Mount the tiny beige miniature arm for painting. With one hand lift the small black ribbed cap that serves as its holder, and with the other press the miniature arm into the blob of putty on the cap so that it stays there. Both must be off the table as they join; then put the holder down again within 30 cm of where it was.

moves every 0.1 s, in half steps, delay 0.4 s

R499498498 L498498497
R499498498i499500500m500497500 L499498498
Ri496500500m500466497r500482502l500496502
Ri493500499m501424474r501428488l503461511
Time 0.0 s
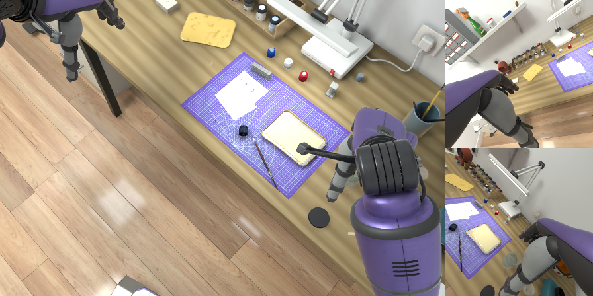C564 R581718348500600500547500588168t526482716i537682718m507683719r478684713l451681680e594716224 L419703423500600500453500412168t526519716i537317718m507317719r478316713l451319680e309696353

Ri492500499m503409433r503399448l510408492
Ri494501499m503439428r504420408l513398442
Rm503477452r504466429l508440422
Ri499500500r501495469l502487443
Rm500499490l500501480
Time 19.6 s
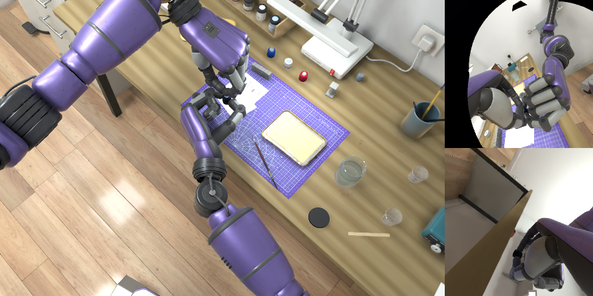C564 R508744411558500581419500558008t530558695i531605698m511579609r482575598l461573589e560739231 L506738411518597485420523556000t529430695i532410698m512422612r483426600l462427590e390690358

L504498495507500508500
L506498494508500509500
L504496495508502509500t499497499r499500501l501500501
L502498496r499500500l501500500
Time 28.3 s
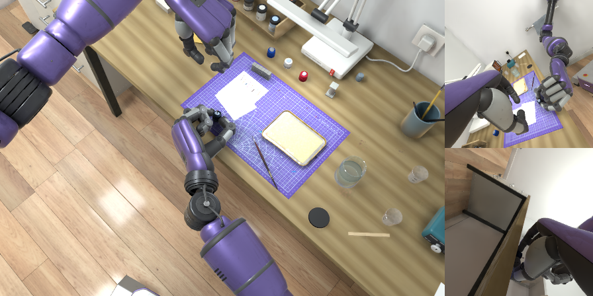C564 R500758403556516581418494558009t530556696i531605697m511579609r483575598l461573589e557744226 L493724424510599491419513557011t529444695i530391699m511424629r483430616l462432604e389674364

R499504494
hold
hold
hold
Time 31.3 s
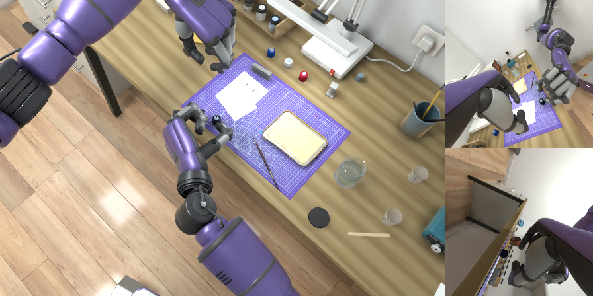C564 R494748394554528579418498557025t528545696i529618698m511576630r483570616l463568604e564736231 L493724424510599491419513557010t529444695i531391698m510424630r483430616l462432604e389674364

R496494498498502501500
hold
R499498498
hold
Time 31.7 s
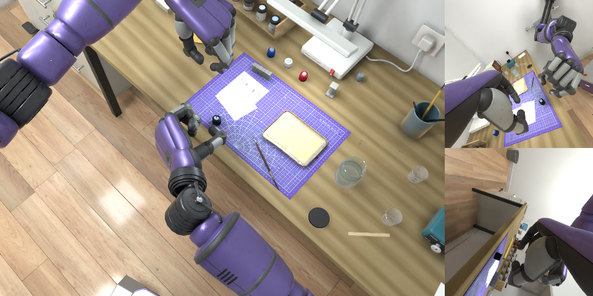C564 R491743389553537577418500557025t528545696i529618698m511576630r483570616l463568604e566733234 L493724424510599491419513557010t529444695i531391698m510424630r483430616l462432604e389674364

hold
hold
hold
hold
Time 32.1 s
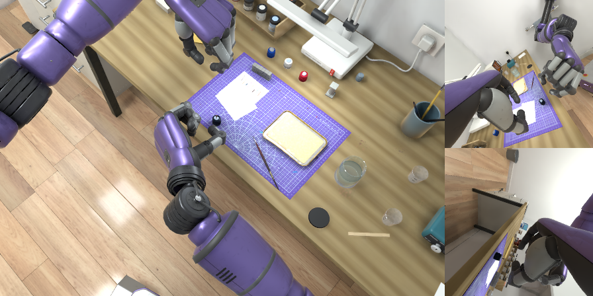C564 R490743389553537576418500557025t528545696i529618698m511576630r483570616l463568604e565733235 L493724424510599491419513557010t529444695i531391698m510424630r483430616l462432604e389674364

hold
Li499500500m500499500
hold
hold
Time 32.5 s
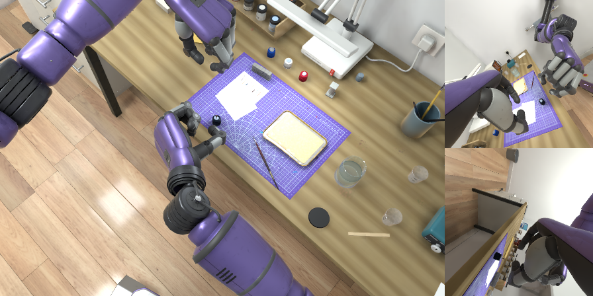C564 R490743389553537576418500557025t528545696i529618698m511576630r483570616l463568604e565733235 L493724424510599491419513557010t529444695i531391698m510424630r483430616l462432604e389674364

hold
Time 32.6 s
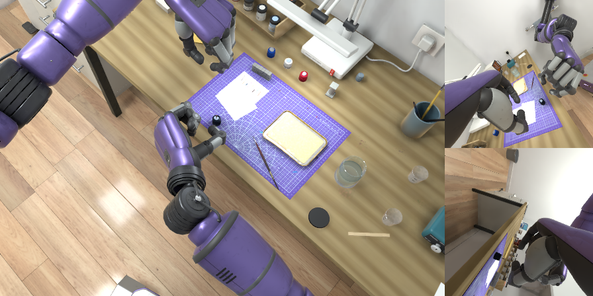C564 R490743389553537576418500557025t528545696i529618698m511576630r483570616l463568604e565733235 L493724424510599491419513557010t529444695i531391698m510424630r483430616l462432604e389674364

hold
Li501500500
Lm499500501
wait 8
Li499501500
hold
hold
hold
hold
hold
Li501500500
done
